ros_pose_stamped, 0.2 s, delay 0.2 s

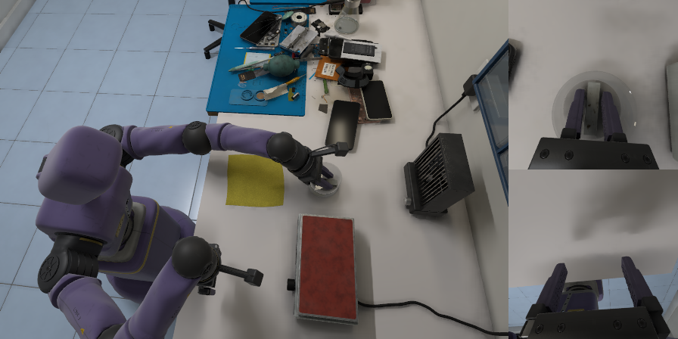R 434 -130 53, 0 0 -100, 0 -100 0, 68. L 679 121 19, 67 -5 -74, -7 -100 0, 21. Camera 571 -198 700, -11 44 -89, 99 11 -6
right_pose: {position: {x: 0.4337, y: -0.1297, z: 0.0533}, orientation: {x: 1.000, y: 0.000, z: 0.000, w: 0.002}}
right_gripper: {position: 0.0680}
left_pose: {position: {x: 0.6785, y: 0.1211, z: 0.0193}, orientation: {x: 0.932, y: -0.032, z: 0.360, w: 0.015}}
left_gripper: {position: 0.0210}

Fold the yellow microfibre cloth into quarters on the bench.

right_pose: {position: {x: 0.4338, y: -0.1296, z: 0.0532}, orientation: {x: 1.000, y: 0.000, z: 0.000, w: 0.002}}
left_pose: {position: {x: 0.6771, y: 0.1220, z: 0.0199}, orientation: {x: 0.932, y: -0.032, z: 0.360, w: 0.015}}
